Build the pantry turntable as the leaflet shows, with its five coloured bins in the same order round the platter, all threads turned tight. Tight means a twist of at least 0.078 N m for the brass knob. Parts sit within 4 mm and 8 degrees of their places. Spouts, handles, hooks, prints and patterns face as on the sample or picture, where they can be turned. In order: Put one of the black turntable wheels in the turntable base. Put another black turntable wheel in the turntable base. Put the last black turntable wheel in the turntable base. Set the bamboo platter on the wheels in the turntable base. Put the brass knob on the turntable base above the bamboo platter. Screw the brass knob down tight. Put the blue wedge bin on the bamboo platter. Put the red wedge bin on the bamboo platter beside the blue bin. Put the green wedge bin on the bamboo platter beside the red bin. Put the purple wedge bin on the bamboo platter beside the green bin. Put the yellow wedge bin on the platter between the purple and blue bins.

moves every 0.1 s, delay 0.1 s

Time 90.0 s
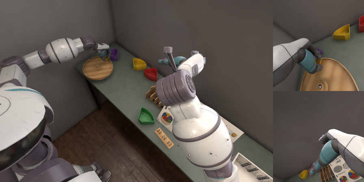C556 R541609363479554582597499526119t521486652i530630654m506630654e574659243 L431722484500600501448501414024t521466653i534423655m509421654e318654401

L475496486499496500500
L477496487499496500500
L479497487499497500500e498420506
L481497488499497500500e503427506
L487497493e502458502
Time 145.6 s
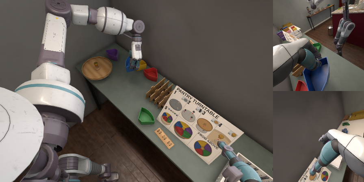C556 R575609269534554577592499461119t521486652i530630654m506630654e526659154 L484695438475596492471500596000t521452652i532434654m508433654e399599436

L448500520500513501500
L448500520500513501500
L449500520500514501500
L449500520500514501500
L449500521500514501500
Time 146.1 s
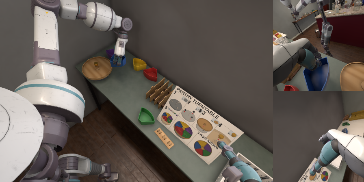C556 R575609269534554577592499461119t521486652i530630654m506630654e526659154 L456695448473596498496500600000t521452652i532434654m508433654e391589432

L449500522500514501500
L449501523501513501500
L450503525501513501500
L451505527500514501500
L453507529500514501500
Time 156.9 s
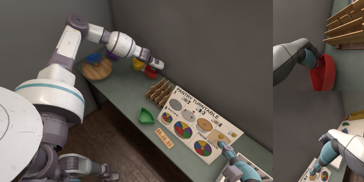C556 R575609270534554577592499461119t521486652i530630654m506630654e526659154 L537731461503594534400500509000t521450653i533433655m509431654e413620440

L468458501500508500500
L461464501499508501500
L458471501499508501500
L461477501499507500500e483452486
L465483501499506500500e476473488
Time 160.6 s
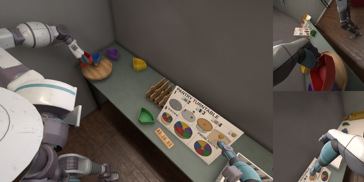C556 R575609269534554577592499461119t521486652i530630654m506630654e526659154 L401709464525594522434500575000t521450653i533433655m509431654e322611389

L497506502
L499506501
L500509500
L501512500
L500516500e502506504
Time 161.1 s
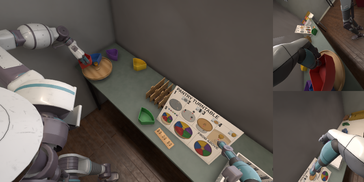C556 R575609269534554577592499461119t521486652i530630654m506630654e526659154 L400713465524595521430502572000t521450653i533433655m509431654e322614390

L500518500e503506504
L500520500
L500520500
L500517500
L500514500t503478492i498512496m499509496
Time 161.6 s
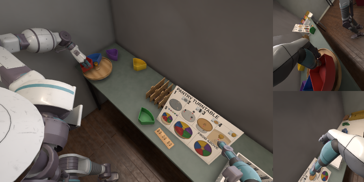C556 R575609270534554577592499461119t521486652i530630654m506630654e526659154 L400724465524595520430503572000t521450653i533433655m509431654e323619392

L500511500t501492498i499504499m499503499
L500509500t500501500i499500500m500499500
L500505500i499499500
L500502500t500500499
L500501499t500500499i500499499m500499499
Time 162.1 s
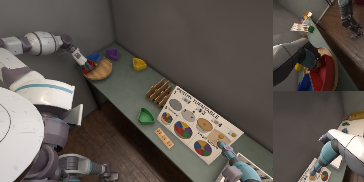C556 R575609269534554577592499461119t521486652i530630654m506630654e526659154 L400728465524595521430502572001t520452654i533431655m509429654e324622393

Lt500502499i500497499m500497499
Lt501507500i501492500m500492500
Lt501511500i501490500m500490501
Lt501511500i501490500m500490501
Lt500507500i500494500m500495500
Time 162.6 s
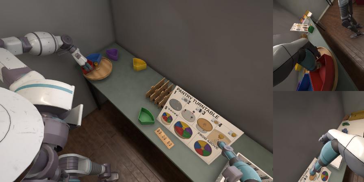C556 R575609269534554577592499461119t521486652i530630654m506630654e526659154 L400729465524595521430502572018t521461653i534423655m509421654e324622392

Lm500499500
L500498500m500501500
L500491500
L501482499500499500500e498486498
L511476490498498501500
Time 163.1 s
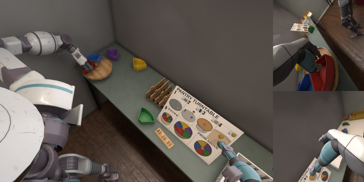C556 R575609270534554577592499461119t521486652i530630654m506630654e526659154 L400726465524595521430502571027t521465653i533419655m509418654e323619392

L523475479496497502500
L533480471495496503500
L538486466495495503500e505475502
L541491464494495503500e508477505
L541494463494495502500e510481508
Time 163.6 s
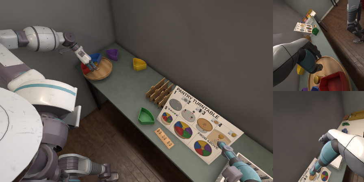C556 R575609269534554577592499461119t521486652i530630654m506630654e526659154 L415715450518597515425503566027t521466653i533419655m509418654e326605393

L541496463494495502500
L540497463494494502500
L541498463494495502500
L541498463494495501500e519488517
L541499464493495501500
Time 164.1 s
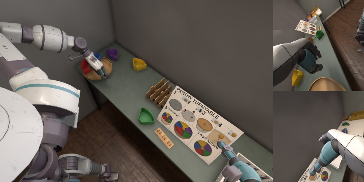C556 R575609269534554577592499461119t521486652i530630654m506630654e526659154 L437714430511599506418506557027t521466653i533419655m509418654e334596400

L541500464493495501500
L542501463494495501500
L541501463494495501500
L540502463494495501500e535493525
L540503463494495501500
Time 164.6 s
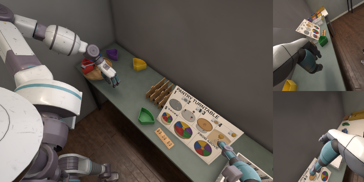C556 R575609270534554577592499461119t521486652i530630654m506630654e526659154 L459714409508600495413509548027t521466653i533419655m509418654e351591413

L541505463493495501500
L541505464493495501500
L540507465494495501500
L539509465494496500500
L535510468495496500500
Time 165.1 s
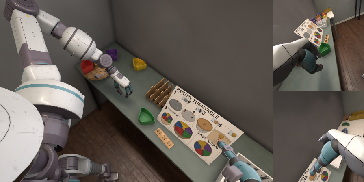C556 R575609270534554577592499461119t521486652i530630654m506630654e526659154 L480717389505599484408511538027t521466653i533419655m509418654e376592428

L530510473496496500500e539511517
L526510476496497500500e536513514
L523511480496497499500
L519514483496497499500
L517515484497497500500
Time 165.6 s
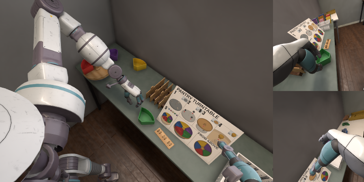C556 R575609269534554577592499461119t521486652i530630654m506630654e526659154 L495723375506597476406514531027t521466653i533419655m509418654e397597435

L516516486497497500500
L516519486497497500500
L512518489497498500500
L505509495
hold
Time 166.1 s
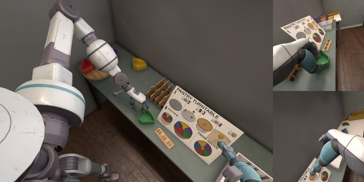C556 R575609269534554577592499461119t521486652i530630654m506630654e526659154 L503731368507595471405515526027t521466653i533419655m509418654e409604439

hold
L499500500
hold
hold
hold
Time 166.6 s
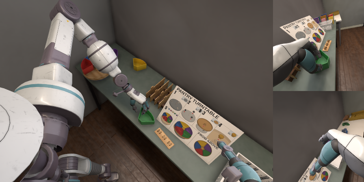C556 R575609269534554577592499461119t521486652i530630654m506630654e526659154 L503731368507595471405515526027t521466653i533419655m509418654e409604439

hold
hold
L500509500
L501517500t500499500i500502500m500502500
L501520500t500496500i500505500m500505500
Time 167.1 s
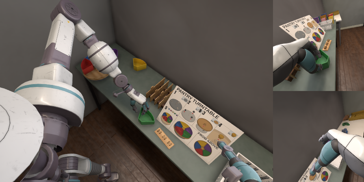C556 R575609269534554577592499461119t521486652i530630654m506630654e526659154 L503735368507595471405515526026t521465653i533419655m509419654e410608439

L501518500i500506500
L500515500t500496500i500506500m500505500
L499510500t500496500i500506500m500505500
L499506500t500496500i500506500m500505500
L500504500t500496500i500506500m500505500
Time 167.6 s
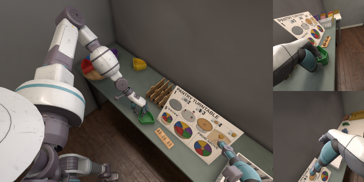C556 R575609269534554577592499461119t521486652i530630654m506630654e526659154 L503742368507595471405515526011t521459653i534428655m509427655e411614440

Lt500496500i500506500m500505500
Lt500496500i500506500m500505500
Lt500496500m500505500
Lt500501500m500502500
Lt501490497i499506498m499504498
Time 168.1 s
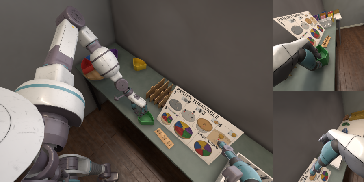C556 R575609269534554577592499461119t521486652i530630654m506630654e526659154 L503743368507595471405515526001t521456653i534435655m509433655e412615440

Lt502479492i497511495m499508495
L500499500t503471488i496514493m498512493
L500492501500501500500t504473489
L500485501500502500500t504473489i497514494m499512494
L500485500500504499500
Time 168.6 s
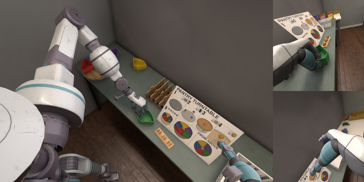C556 R575609270534554577592499461119t521486652i530630654m506630654e526659154 L503739368507595471405515528000t521453652i533436654m508434654e411612440

L499489500500504500500
L499491501500504500500
L499492502500504500500
L500492501500505500500
L499492501499505501500
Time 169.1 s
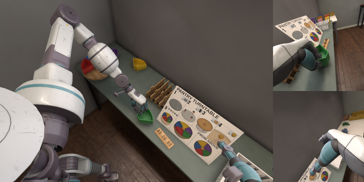C556 R575609270534554577592499461119t521486652i530630654m506630654e526659154 L502734369505596471408515536000t521453652i534436655m510434654e404612439

L499491501499504500500
L499488503500506500500
L495480506500511500500
L491472510500516500500
L488469515500518500500
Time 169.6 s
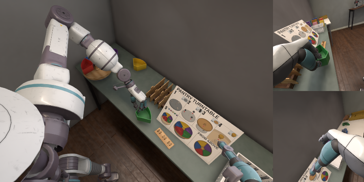C556 R575609269534554577592499461119t521486652i530630654m506630654e526659154 L500725371500595470415515551000t522453652i534436655m510434654e395612437

L485471518499519500500
L483475520499519500500
L482478522500519501500
L480480524500519501500
L479482525500519501500
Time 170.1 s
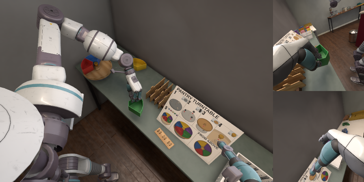C556 R575609269534554577592499461119t521486652i530630654m506630654e526659154 L490712382490596472438516577000t522453652i534436655m510434654e387609435

L478485526500519501500
L478487526500519501500
L477489527500519501500
L477491527500519502500
L476492527500519502500
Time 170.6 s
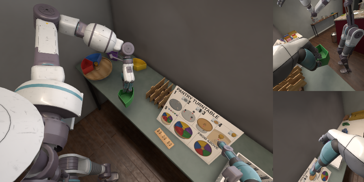C556 R575609269534554577592499461119t521486652i530630654m506630654e526659154 L477705397481596477469516594000t522453652i534436655m510434654e385608434

L476493527500519501500
L476494527501519501500
L476495527501519501500
L475496527501519502500
L475497528501519502500
